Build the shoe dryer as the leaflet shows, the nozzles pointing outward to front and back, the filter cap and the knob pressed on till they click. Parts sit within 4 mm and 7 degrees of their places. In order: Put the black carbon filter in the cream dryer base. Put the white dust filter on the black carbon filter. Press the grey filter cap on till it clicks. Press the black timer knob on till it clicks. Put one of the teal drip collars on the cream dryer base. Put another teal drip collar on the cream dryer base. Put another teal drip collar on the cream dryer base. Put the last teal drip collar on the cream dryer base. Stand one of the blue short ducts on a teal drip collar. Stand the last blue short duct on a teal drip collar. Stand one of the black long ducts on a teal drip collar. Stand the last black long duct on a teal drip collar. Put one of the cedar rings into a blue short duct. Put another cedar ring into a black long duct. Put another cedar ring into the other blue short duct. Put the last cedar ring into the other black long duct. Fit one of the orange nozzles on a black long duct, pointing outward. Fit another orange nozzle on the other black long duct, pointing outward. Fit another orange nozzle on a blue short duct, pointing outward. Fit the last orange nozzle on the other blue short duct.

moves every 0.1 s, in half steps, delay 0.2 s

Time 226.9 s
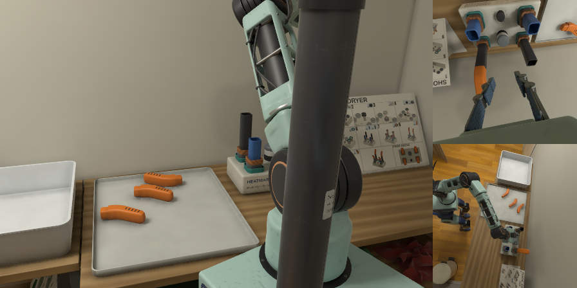C521 R556570558480579558410508457054e522503445

R398536490488478489500e455518499
R398536490488480489500
R398534488490480490500
R398534488489478492500
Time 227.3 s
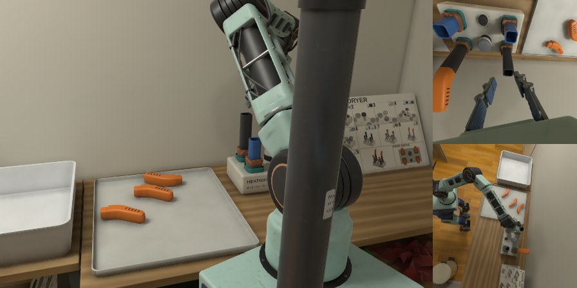C521 R534577556479586547419511443049e511505444

R400534490489478492500
R400534490489478492500
R400534488489478492500
R398534490489478494500
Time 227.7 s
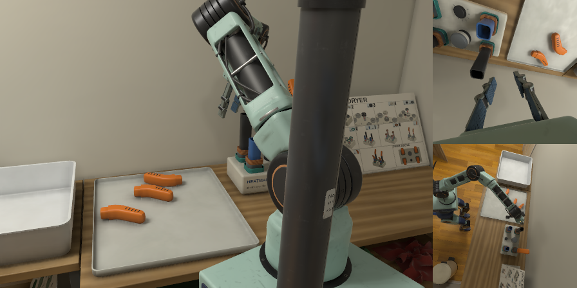C521 R511585554479591537430512430049e503510444

R396536490489478494500e472548517
R400538490489478494500e474554519
R402538489491478496500e481552523
R406546490490478498500e489558526
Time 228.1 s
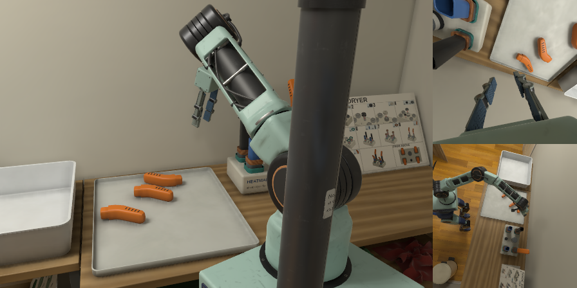C521 R489592552480595525443510418049e497519446

R412554491490478498500
R418568494492480498500
R430578494494484499500
R448588496494488501500
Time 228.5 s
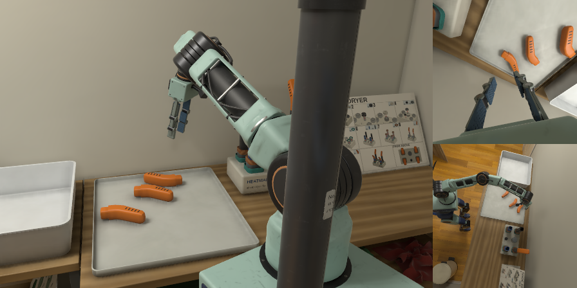C521 R468602549480597514458505409049e494532452

R464592497496492501500
R482584500
R489564502
R498544502
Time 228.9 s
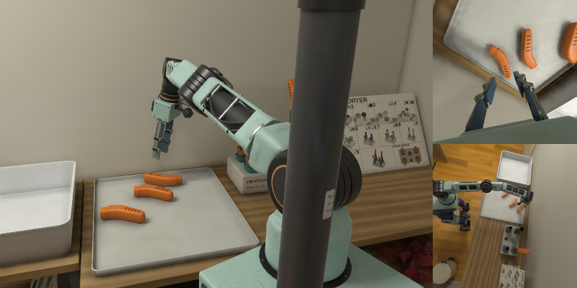C521 R456621548481598507467501406049e495550459

R500528502
R500514500
R500506500
hold
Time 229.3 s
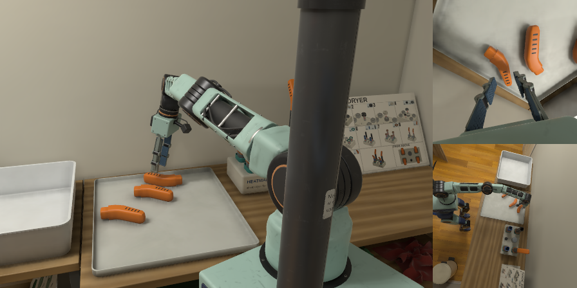C521 R455632548480598508467501406049e495555459

hold
hold
R498518500
R496536497500500502500
R498546498
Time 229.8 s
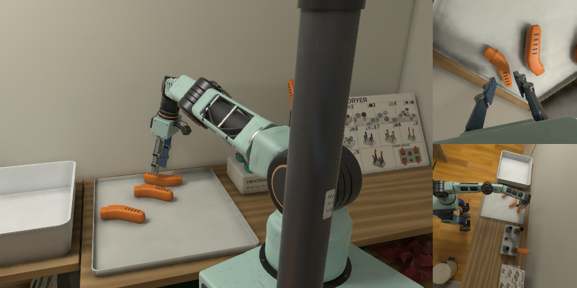C521 R455633548480598508467501406049e494555459

R498542500
R500536500
R500526502
R500512500
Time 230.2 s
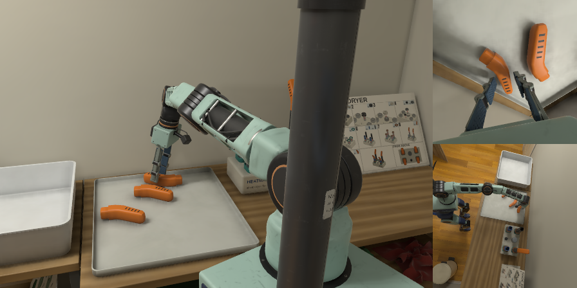C521 R454642548479598507467500406049e494560460

hold
hold
R500500500500500500460
R500500500500500500460
